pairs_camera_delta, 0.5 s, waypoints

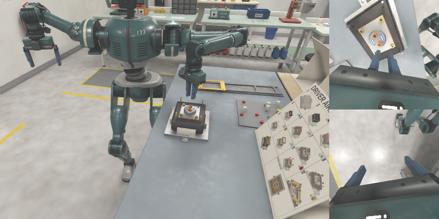R -560 -217 980, -1 83 56, 99 -8 12, 110. L 119 -66 939, -1 83 55, -62 -44 65, 22. Base. Camera 604, 1 -83 -56

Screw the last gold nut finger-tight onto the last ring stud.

L: position x=+93 y=+12 z=-3 rotation rx=+0.3 ry=-42.7 rz=-28.8 | base forward=+0 left=+0 turn_left=+0.0
